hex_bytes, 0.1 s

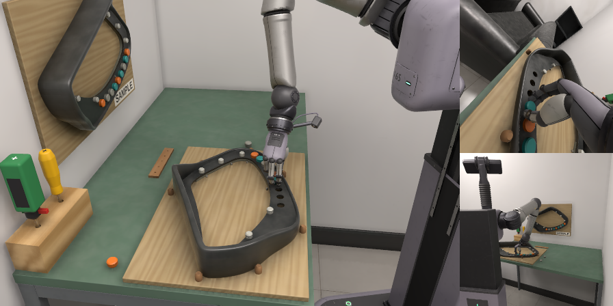R 109 545 837, 0 100 0, -35 0 -94, 15, tips 13 24 104, 20 52 106, 5 53 105, -9 36 47. Base. Camera 583, -1 49 87, 100 1 0

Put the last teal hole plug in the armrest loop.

8007FB7FB800800800D427FA7D980780081A80680081A806800800800800800800
